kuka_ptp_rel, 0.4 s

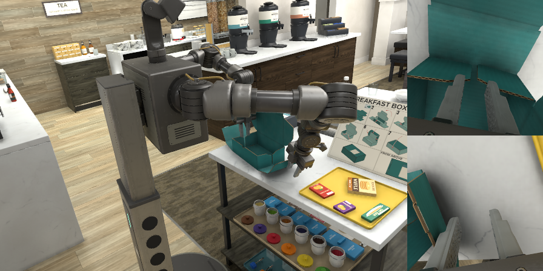R joints 88 43 -121 106 -38 1 -26, 479 -216 47, 3 40 -92, -7 -91 -40, 36. L joints 93 19 -115 101 -65 -1 77, 496 153 79, 0 0 -100, 100 -6 0, 26. Torso joints 791. Base. Camera -284 -1033 719, 38 83 -41, 88 -46 -10

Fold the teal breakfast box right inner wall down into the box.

R: PTP_REL {A1 1.24, A2 -0.53, A3 1.64, A4 7.28, A5 3.36, A6 -9.31, A7 4.95}
L: PTP_REL {A1 -0.08, A2 -0.06, A3 -0.04, A4 -0.24, A5 0.06, A6 0.06, A7 -0.16}
L: GRIP(27.3)
